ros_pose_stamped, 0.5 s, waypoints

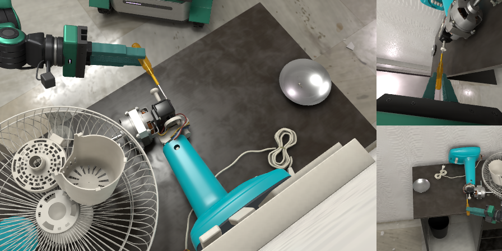R 951 173 51, -24 93 -28, 17 -24 -95, 17. Camera 1404 372 901, -34 -6 -94, -17 98 0
pose: {position: {x: 0.9505, y: 0.1734, z: 0.0511}, orientation: {x: -0.787, y: -0.143, z: 0.047, w: 0.598}}
gripper: {position: 0.0171}

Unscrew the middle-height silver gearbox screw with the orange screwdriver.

pose: {position: {x: 0.9515, y: 0.1777, z: 0.0546}, orientation: {x: -0.895, y: -0.243, z: -0.068, w: 0.367}}
gripper: {position: 0.0000}
